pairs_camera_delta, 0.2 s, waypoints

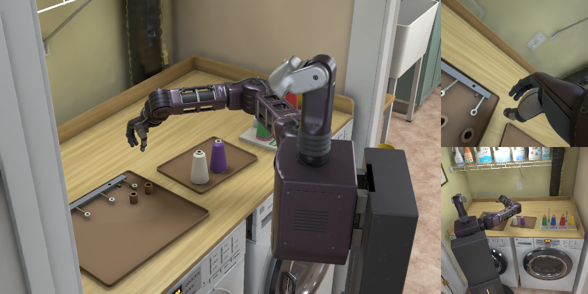R -241 -5 1776, -3 83 55, -71 -41 58, 24, tips 12 21 105, 20 58 106, 5 57 105, -8 34 56, -17 33 50. Base. Camera 1054, 0 -85 -52

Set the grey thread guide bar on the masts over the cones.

position x=-48 y=+35 z=-16 rotation rx=-0.1 ry=-1.3 rz=-0.8 grip=+1 thumb thumb_x=+0 thumb_y=-1 thumb_z=+0 index index_x=+0 index_y=+1 index_z=+0 middle middle_x=+0 middle_y=+0 middle_z=+0 ring ring_x=+0 ring_y=+0 ring_z=+0 little little_x=+0 little_y=+0 little_z=+0 | base forward=+0 left=+0 turn_left=+0.0
